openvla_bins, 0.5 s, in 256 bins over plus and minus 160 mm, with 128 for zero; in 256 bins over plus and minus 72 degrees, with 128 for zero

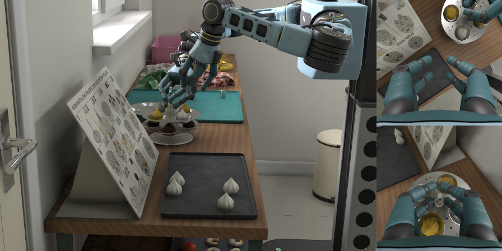R -59 -76 1701, -35 84 -41, -88 -15 44, 3, tips 18 -11 129, 19 8 128, -19 17 130, -19 -16 131. L 17 -113 1509, -28 83 48, 61 -23 76, 26, tips 18 21 130, 19 -21 131, -19 -21 131, -19 21 131. Base. Camera 564, 1 -95 -30

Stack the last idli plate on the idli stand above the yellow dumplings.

128 128 128 128 128 128 81 128 123 129 128 134 129 128 135 130 128 121 129 128 128 128 128 128 128 59 128 128 128 128 128 128 128 128 128 128 128 128 128 128 128
